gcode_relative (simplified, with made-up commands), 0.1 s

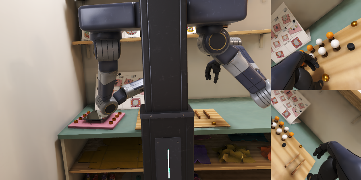R 417 -311 254, 14 4 -99, 96 26 14, 50, tips 15 14 124, 24 79 126, 6 79 125, -10 41 66, -22 39 60. L 462 5 73, 0 0 -100, -99 -15 0, 34, tips 15 -22 124, 24 -71 125, 6 -72 125, -10 -40 66, -21 -39 60. Base. Camera -778 53 460, 98 6 -20, 5 -100 -6

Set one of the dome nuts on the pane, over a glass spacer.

T1 G91 G1 X0.0 Y0.0 Z0.0 A0.0 B0.0 C0.0 S49.9
T2 G91 G1 X0.4 Y0.5 Z-10.6 A0.0 B0.0 C0.0 S33.9
